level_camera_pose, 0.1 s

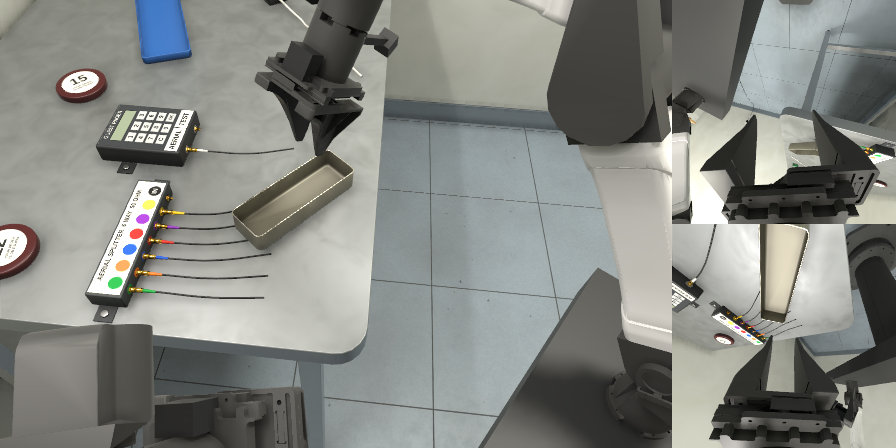R -23 416 442, -40 86 -32, 74 9 -66, 30. L -46 440 55, 36 84 40, -93 37 6, 75. Camera 559, 1 80 60, 100 -1 0
R494604360460586468574509434030 L488610264536584540407537506075

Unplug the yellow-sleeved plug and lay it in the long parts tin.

R493608360461586468573509433030
